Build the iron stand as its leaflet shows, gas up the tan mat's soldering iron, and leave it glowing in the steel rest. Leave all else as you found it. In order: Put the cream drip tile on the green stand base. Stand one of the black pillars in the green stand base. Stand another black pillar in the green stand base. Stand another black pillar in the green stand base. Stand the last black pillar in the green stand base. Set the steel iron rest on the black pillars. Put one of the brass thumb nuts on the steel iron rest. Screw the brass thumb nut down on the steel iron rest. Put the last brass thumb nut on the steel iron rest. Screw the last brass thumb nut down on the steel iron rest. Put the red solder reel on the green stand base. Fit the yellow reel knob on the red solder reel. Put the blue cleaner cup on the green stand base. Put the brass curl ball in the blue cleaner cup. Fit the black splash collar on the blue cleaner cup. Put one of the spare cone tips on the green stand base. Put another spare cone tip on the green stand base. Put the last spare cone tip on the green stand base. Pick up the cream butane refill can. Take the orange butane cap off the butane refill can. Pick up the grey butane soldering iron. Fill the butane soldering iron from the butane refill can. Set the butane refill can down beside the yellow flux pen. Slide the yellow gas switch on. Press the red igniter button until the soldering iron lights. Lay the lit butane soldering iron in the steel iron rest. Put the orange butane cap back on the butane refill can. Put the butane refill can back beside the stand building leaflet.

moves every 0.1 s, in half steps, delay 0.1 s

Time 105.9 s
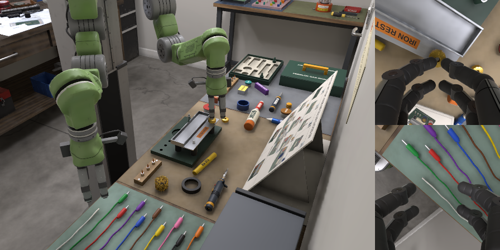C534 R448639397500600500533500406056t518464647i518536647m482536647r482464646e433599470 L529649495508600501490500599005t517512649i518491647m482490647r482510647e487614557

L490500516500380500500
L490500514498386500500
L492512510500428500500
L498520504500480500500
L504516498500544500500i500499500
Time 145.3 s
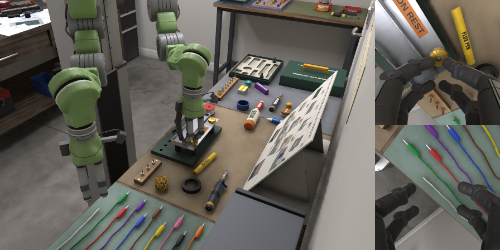C534 R448639398500600500534500406056t518464647i518536647m482536647r482464646e433598470 L504650463493600498528500404011t518516648i518488647m482490647r482510647e488604536

L504518518500626502500t501494499i500504499
L506518518500626502500i500505499
L508516518500626502500i500506498
L508514516500626502500t500496498i500506499
L510514514502626502500t500495498i500507500
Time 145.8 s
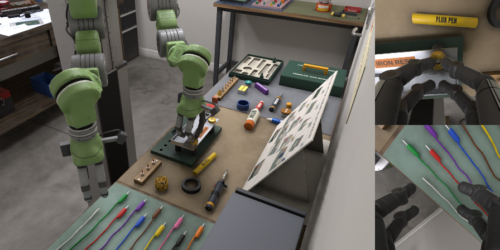C534 R448639397500600500534500406056t518464647i518536647m482536647r482464646e433598470 L506651466496600505435501424005t519511647i518490646m482490647r482510647e488601536

L514514512502624502500t500495497
L514514508502626502500t500494497i500505502
L512514506504604502500t500493496i500503502
L506514504504558502500t500490496i500500503
hold
